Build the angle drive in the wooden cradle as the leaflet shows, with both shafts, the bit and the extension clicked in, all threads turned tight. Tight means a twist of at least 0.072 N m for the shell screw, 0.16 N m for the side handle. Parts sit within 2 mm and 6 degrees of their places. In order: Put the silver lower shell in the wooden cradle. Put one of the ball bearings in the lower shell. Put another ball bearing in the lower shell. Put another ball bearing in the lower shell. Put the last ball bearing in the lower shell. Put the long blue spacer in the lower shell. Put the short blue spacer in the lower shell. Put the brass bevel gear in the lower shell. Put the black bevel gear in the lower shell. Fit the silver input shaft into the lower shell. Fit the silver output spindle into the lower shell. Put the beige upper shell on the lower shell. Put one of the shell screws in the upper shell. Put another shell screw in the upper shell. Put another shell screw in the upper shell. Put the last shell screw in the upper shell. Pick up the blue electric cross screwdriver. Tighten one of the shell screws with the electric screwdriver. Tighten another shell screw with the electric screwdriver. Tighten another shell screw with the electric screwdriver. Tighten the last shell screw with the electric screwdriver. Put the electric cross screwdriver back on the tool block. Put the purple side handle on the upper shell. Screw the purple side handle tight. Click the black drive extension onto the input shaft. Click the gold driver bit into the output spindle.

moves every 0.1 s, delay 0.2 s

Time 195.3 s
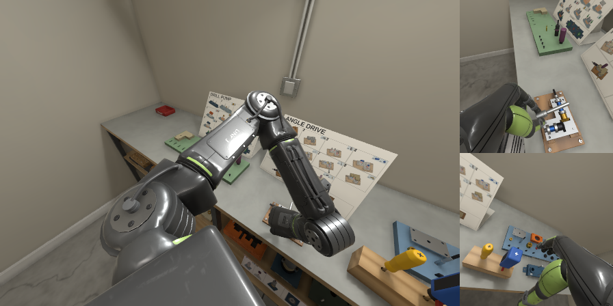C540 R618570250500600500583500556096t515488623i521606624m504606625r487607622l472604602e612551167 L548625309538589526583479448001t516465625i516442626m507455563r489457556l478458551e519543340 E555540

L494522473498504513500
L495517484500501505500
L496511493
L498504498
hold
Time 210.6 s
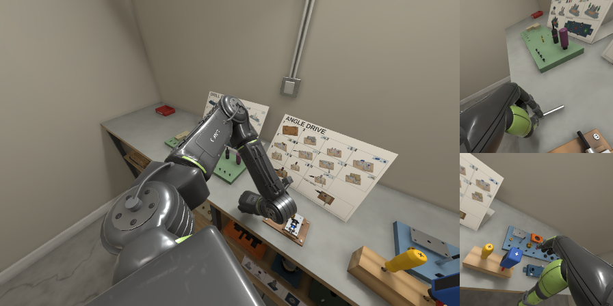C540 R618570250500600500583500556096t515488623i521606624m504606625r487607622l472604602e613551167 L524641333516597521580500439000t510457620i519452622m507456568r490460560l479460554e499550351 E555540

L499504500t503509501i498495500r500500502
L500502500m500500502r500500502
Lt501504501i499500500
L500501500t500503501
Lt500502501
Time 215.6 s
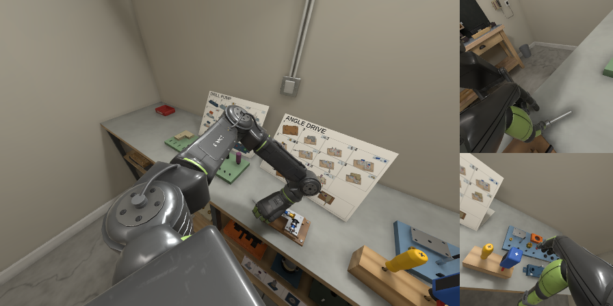C540 R618569250500600500583500556096t515488623i521606624m504606625r487607622l472604602e613551167 L531641329488597523589500546012t515472624i515434625m507456574r490460565l479461559e503556349 E555540

L500499498t501500501
L501499496
L502499494
L502499494
L502499495
L502499495t498500499
L503499494
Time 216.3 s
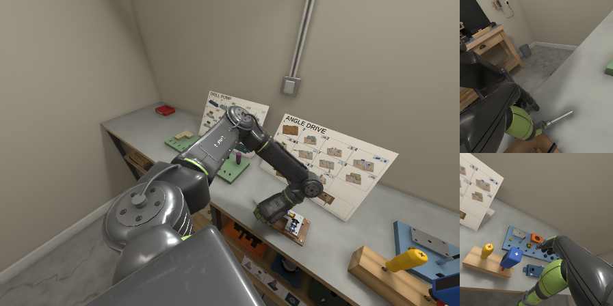C540 R618569250500600500583500556096t515488623i521606624m504606625r487607622l472604602e613551167 L532641327488597523589500546012t518472625i515434625m507456574r490460565l479461559e505557349 E555540

L503499493t495500499
L503498492t493500500
L503498492t490501500
L503498493t488501500
Lt486502500
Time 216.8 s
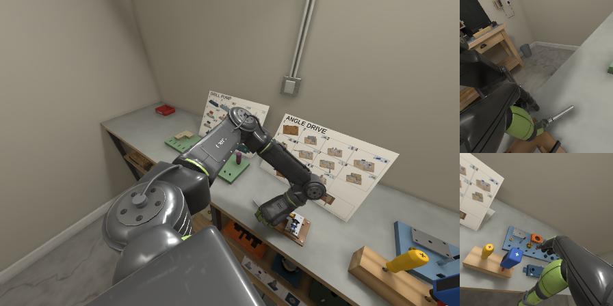C540 R618569250500600500583500556096t515488623i521606624m504606625r487607622l472604602e613551167 L533642325488596524588500547011t522471624i515434625m507456574r490460565l479461559e506557348 E555540

Lt484502500
Lt483502499
Lt481502499
L501499497t480502499
L499499500t478502498
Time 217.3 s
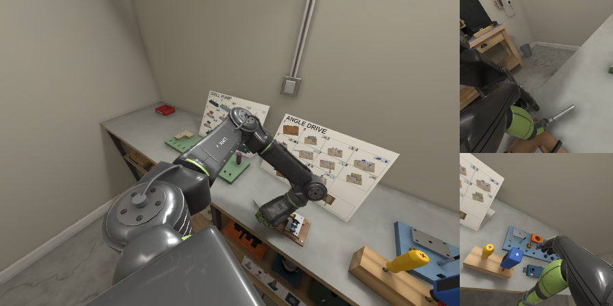C540 R618569250500600500583500556096t515488623i521606624m504606625r487607622l472604602e613551167 L534641324487596524588500547010t523470624i515434625m507456574r490460565l479461559e507557347 E555540

L498499502t478502498
L498499502t480503498
L498499502498501499500
L498499502496501498500t485504499
L498499502493501496500t488504499
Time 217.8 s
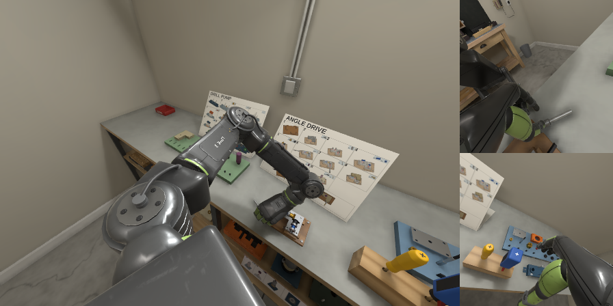C540 R618569250500600500583500556096t515488623i521606624m504606625r487607622l472604602e613551167 L532642327487596524588500547009t513470624i515434625m507456574r490460565l479461559e505557348 E555540

L499500500491501494500t491505499
L499500500490501493500t493505500
L499500500489501493500t494505500
L498499502490500494500t506501501
L497499502490500494500t511498501
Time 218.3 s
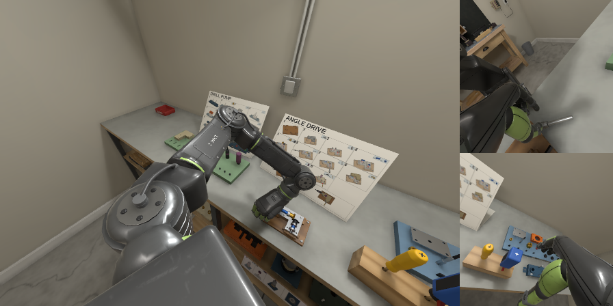C540 R618569250500600500583500556096t515488623i521606624m504606625r487607622l472604602e613551167 L532642328495599512589499546013t504473623i515434625m507456574r490460565l479461559e498557351 E555540

L497500502490500494500t511497501e487501503
L497500502491500494500
L498500502491500494500
L498500502492500495500
L498499501495500497500
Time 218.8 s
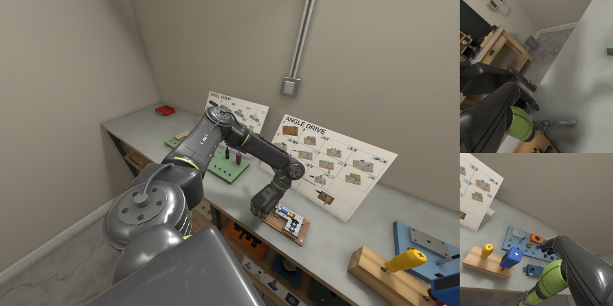C540 R618570250500600500583500556096t515488623i521606624m504606625r487607622l472604602e613551167 L531643329506600494589498546012t514472625i515434625m507456574r490460565l479461559e489559354 E555540

hold
Lt502500499
hold
hold
Lt501500500
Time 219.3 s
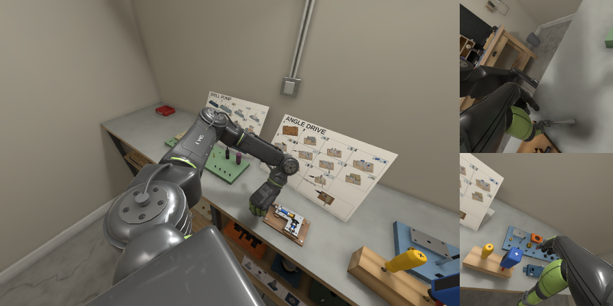C540 R618570250500600500583500556096t515488623i521606624m504606625r487607622l472604602e613551167 L531643329510598486589497546011t515472624i515434625m507456574r490460565l479461559e485560354 E555540

hold
L499498500t500500501
L499496500
L500494499
L500493499
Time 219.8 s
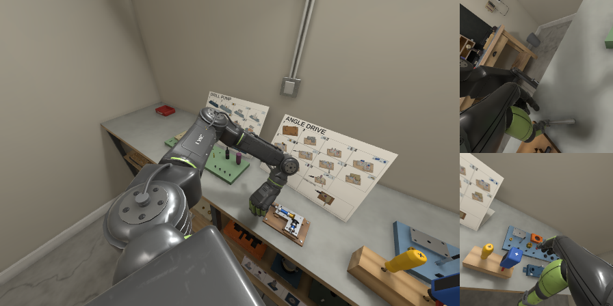C540 R618570250500600500583500556096t515488623i521606624m504606625r487607622l472604602e613551167 L531642329510598486589498546012t515472624i515434625m507456574r490460565l479461559e485560354 E555540

L500493499
L499493499
L499494499
hold
hold
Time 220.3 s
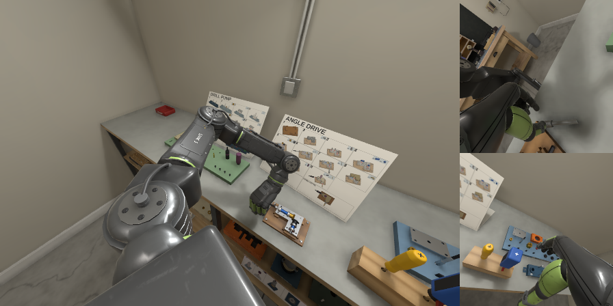C540 R618570250500600500583500556096t515488623i521606624m504606625r487607622l472604602e613551167 L531639329510598486589497546012t515472625i515434625m507456574r490460565l479461559e484559354 E555540

hold
L500494501501502500500
L501491503502504501500
L502494507504510502500
L503500512506516503500e519494497
L504503514507518503500
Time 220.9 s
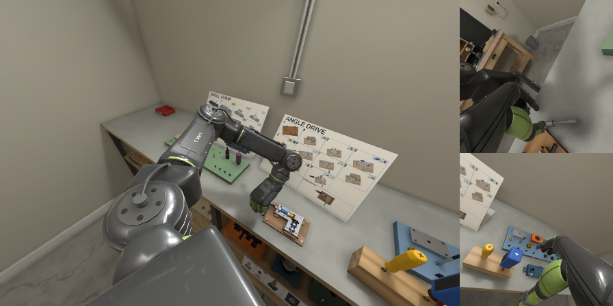C540 R618570250500600500583500556096t515488623i521606624m504606625r487607622l472604602e613551167 L531637330509599487590497543011t515472625i515434625m507456574r490460565l479461559e485558354 E555540

L504504514507518503500
L504504513507517503500
L503503510506514503500
L501502506504508501500
L499500502501503500500
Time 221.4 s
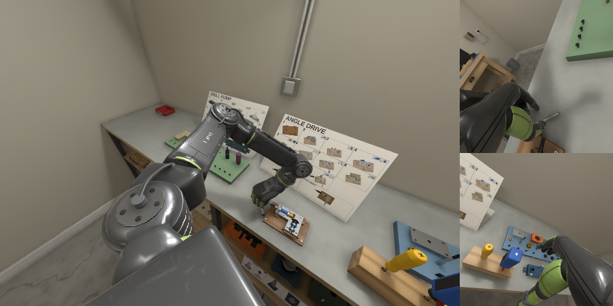C540 R618570250500600500583500556096t515488623i521606624m504606625r487607622l472604602e612551167 L533639338501600498599499512011t515472625i515434625m507456574r490460565l479461559e494556352 E555540

hold
hold
hold
Lt499504501i499494502
Lt499516502i499481502
Lt500530501i500470500
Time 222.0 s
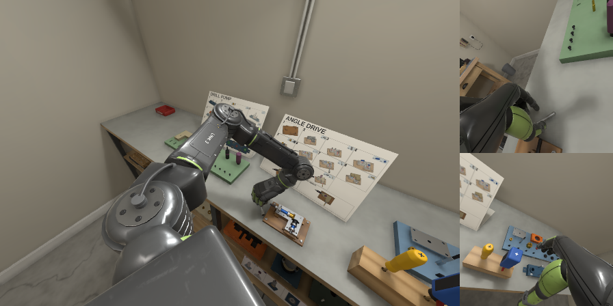C540 R618570250500600500583500556096t515488623i521606624m504606625r487607622l472604602e613551167 L534639339500600500600500507013t515473625i515432626m507456574r490460565l479461559e496556352 E555540

Lt501533497i501469496
Lt500524496
hold
hold
hold
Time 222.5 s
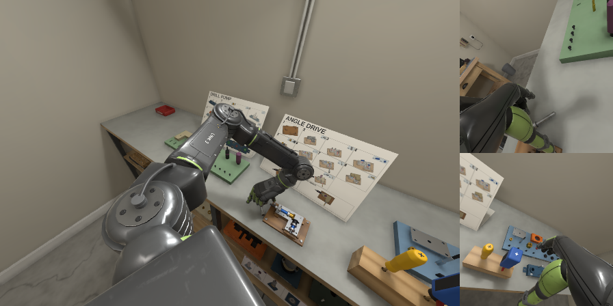C540 R618570250500600500583500556096t515488623i521606624m504606625r487607622l472604602e613551167 L534639339500600500600500507067t515510624i515399625m507456575r490460565l479461559e496556352 E555540

L499500499t500494501i500505500
L499501499t501489501i500511500
L499502499t500486501
Lt500488496i500505497
L499500500t500489490i500508486
Lt501488483i501511482
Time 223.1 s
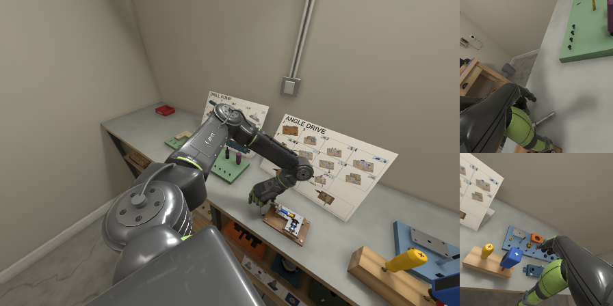C540 R618570250500600500583500556096t515488623i521606624m504606625r487607622l472604602e613551167 L533640339500600500600500507050t515499624i515410626m507456575r490460565l479461559e496556352 E555540

Lt501490486i501510486
Lt501488492i501510495
Lt501490497i501510499
Lt501489500i501511500
Li501505500
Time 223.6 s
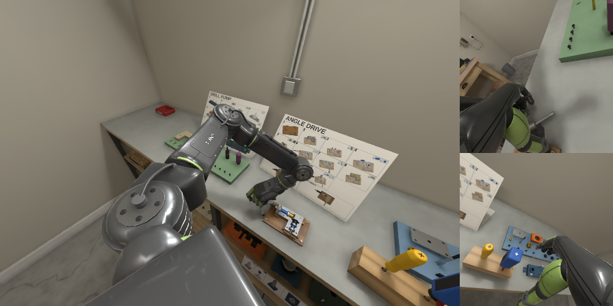C540 R618570250500600500583500556096t515488623i521606624m504606625r487607622l472604602e613551167 L533640339500600500600500507023t517480607i516427608m507456575r490460565l479461559e496556352 E555540

L500499499t499500500i500500499
Lt500503499i501504499m500500498r500500499l500500499
Lt500500499i500502500m499500500r500500501l501500500
Lt501497500
Lt500499500i500501500m500500501l500500501
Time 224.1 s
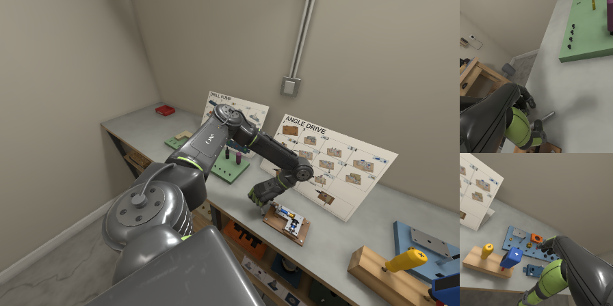C540 R618570250500600500583500556096t515488623i521606624m504606625r487607622l472604602e613551167 L534640339500600500600500507013t517474606i518434607m507456574r490460565l478461559e496556352 E555540

Lt500497499i500504499m500500499r500499499l500500499
L499501500t500500499i500501500m501500500r499500500l500501500
L499506499t500499500i500499500
L499511499501500500500m500500501l500500501
L500514499
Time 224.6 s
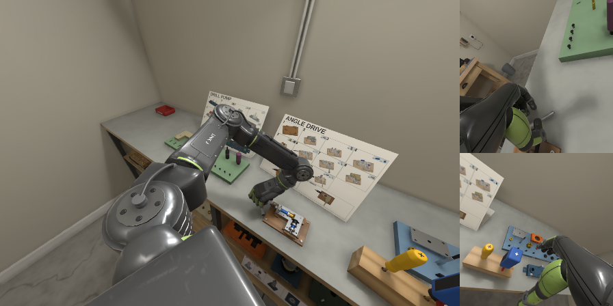C540 R618570250500600500583500556096t515488623i521606624m504606625r487607622l472604602e613551167 L534641339500600500600500507009t517471605i518438607m507456574r490460566l479461559e496557352 E555540

L500514499500501500500
L499512499
L499509500
L499504500e503500499
hold
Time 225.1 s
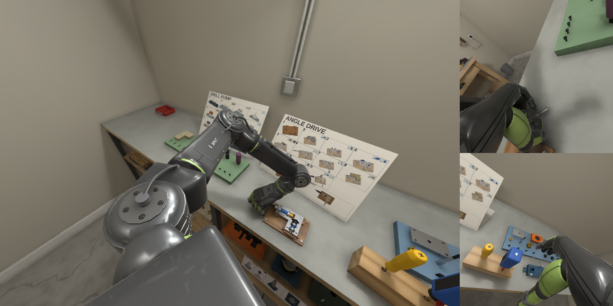C540 R618570250500600500583500556096t515488623i521606624m504606625r487607622l472604602e612551167 L534648339500600500600500506009t517470606i518436607m506456574r490460566l479461560e498561351 E555540

L500499499
Lt500495500i500504500
hold
Li500504500
Lt500498500i500505500
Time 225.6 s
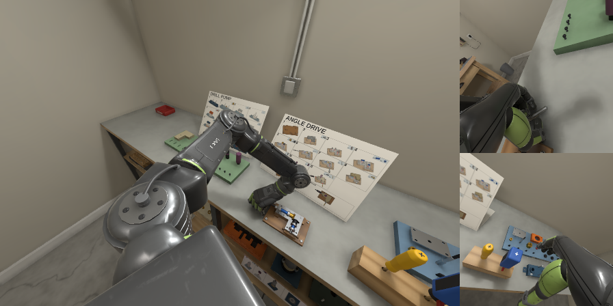C540 R618569250500600500583500556096t515488623i521606624m504606625r487607622l472604602e613551167 L534649339500600500600500506005t517468606i518438607m506456574r490460566l479461560e499560351 E555540

hold
Lt500498500i500505500
Lt500498500i500505500
Lt500498500i500505500
Lt500501500i500501500
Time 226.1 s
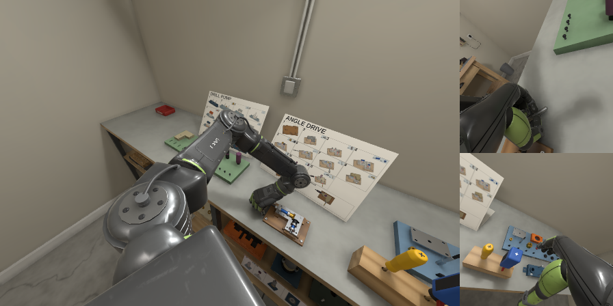C540 R618569250500600500583500556096t515488623i521606624m504606625r487607622l472604602e613551167 L534649339500600500600500506000t517464606i519445608m506456574r490460566l479461560e499560351 E555540

Lt501498498i501503497m500500498r500499498l500500498
Lm500500497r500500497l501500497
Lt501496498i501504498m500500497
Lm500500497r500500497l501499497
Lm500500497r500500497
